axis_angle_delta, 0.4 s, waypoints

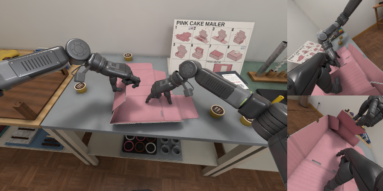R 552 -101 772, 2 1 -100, 10 100 1, 72, tips 15 -13 123, 15 104 124, 7 43 75, -10 40 66, -22 39 60. L 530 38 886, 0 -24 -97, -2 97 -24, 26, tips 17 -18 107, 16 -75 108, 6 -44 74, -9 -40 66, -21 -39 59. Base. Head -3 39. Camera 156 -4 1265, 67 -4 -74, -5 -100 1

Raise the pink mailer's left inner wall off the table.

right position: -0.3 -0.3 -1.3; rotation: -0.55 0.81 0.21 1.4; gripper: 5.0; thumb: 0.1 1.3 0.2; index: 0.0 -1.6 -0.1; middle: 0.0 0.0 0.0; ring: 0.0 0.0 0.0; little: 0.0 0.0 0.0
left position: 0.2 1.7 2.1; rotation: 1.00 0.00 -0.01 1.9; gripper: 4.6; thumb: -0.4 1.6 1.5; index: -0.1 -1.5 1.5; middle: 0.0 0.0 -0.1; little: -0.1 0.0 0.1
base: 0.0 0.0 0.0
